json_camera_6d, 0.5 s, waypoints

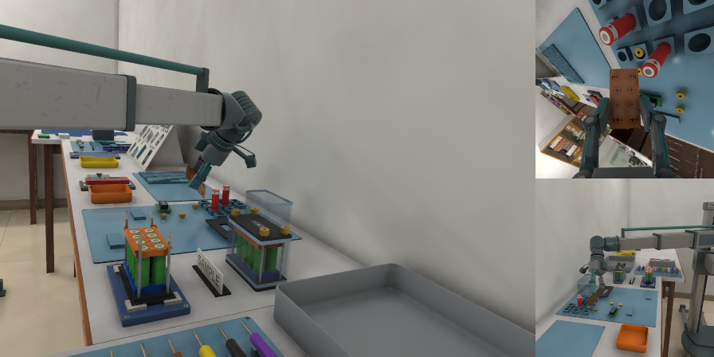R -183 -6 940, -55 61 57, 3 69 -72, 45. Base. Camera 1086, 9 -98 -19
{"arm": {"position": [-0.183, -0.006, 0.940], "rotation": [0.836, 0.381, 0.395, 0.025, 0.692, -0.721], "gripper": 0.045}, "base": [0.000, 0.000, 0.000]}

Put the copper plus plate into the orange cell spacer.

{"arm": {"position": [-0.173, 0.003, 0.946], "rotation": [0.777, 0.408, 0.480, 0.055, 0.715, -0.697], "gripper": 0.037}, "base": [-0.001, 0.000, 0.000]}
